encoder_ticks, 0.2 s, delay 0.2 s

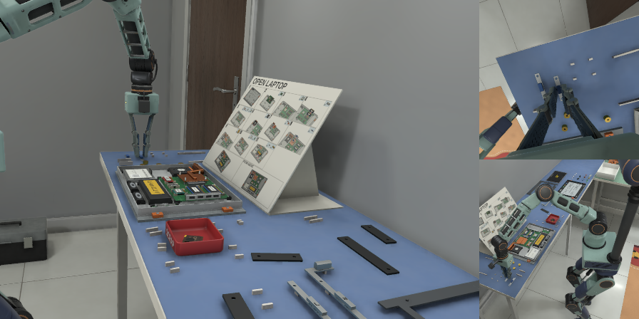R joints 3 56 39 86 -41 53 -23, 556 213 19, 0 0 -100, 95 -31 0, 13. Torso joints 362. Base. Camera -89 -987 329, 65 73 -23, 76 -65 7
2084,2684,2493,3025,1584,2650,1786,13,362,0,0,2048

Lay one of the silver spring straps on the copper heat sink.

2082,2690,2490,3022,1580,2645,1782,0,362,0,0,2048
